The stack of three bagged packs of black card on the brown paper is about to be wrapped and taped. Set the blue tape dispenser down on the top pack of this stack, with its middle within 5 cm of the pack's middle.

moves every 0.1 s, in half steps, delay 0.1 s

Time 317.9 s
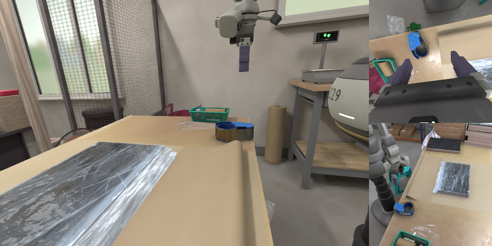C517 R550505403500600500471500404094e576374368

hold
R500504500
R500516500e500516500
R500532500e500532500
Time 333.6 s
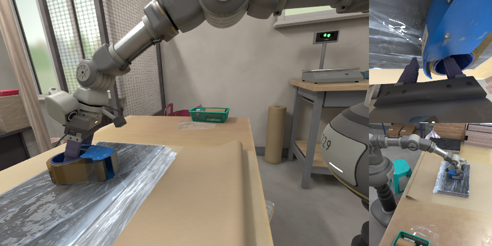C517 R423555355462592490512494401060e521468347

R510472502
R520450506
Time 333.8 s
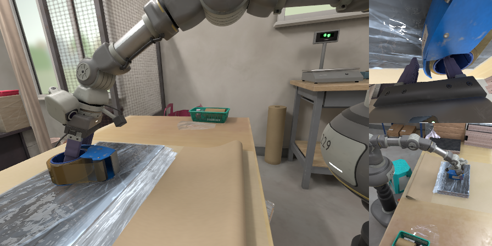C517 R423554355462592490512494401060e521467347

R528432509500498503500
R535412510503492506500
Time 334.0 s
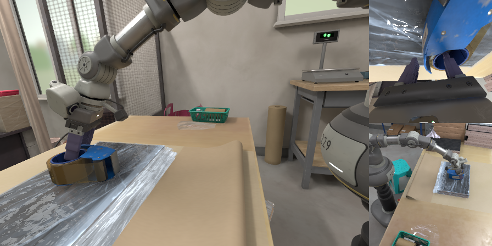C517 R425550356462592490512494401060e522462347

R539400509504484510500
R538400508506480511500
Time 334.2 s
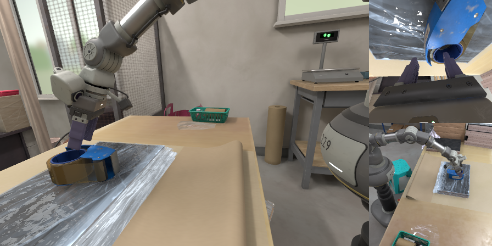C517 R428542357460591490515495401060e524452349

R535410508506480511500
R528428506504484510500
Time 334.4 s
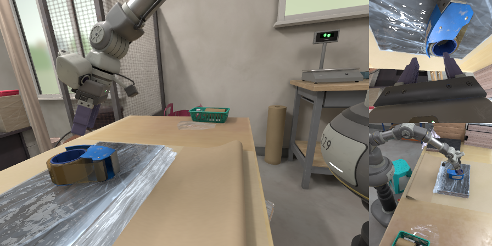C517 R431533357457589489521498402060e529441351

R521448505503488506500
R513470502
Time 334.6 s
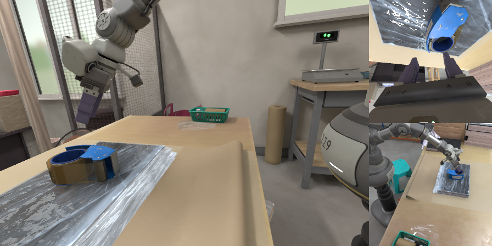C517 R434526358454588488526500403060e533434353

hold
hold
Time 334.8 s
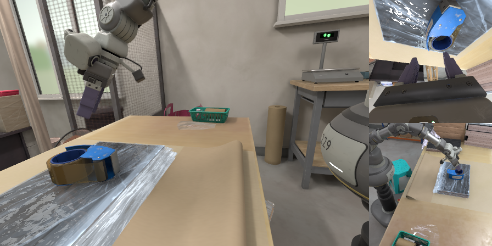C517 R435524358454588488527501404060e535431354

hold
hold
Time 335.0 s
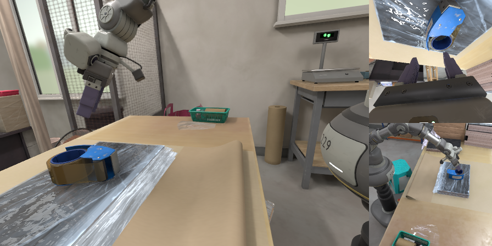C517 R435524358454588488528501404060e535431354

hold
hold
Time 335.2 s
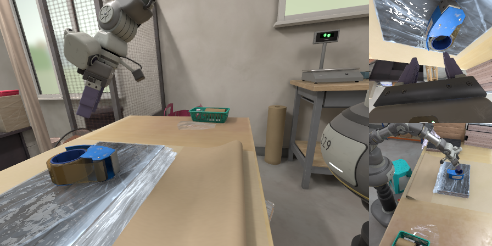C517 R435524358454588488527501404060e535431354

hold
hold
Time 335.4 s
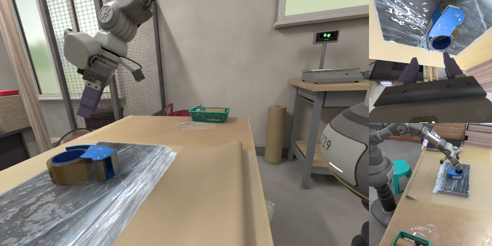C517 R435524358454588488527501404060e535431354

hold
hold
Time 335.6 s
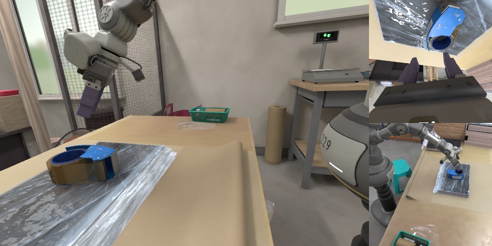C517 R435524358454588488527501404060e535431354

done
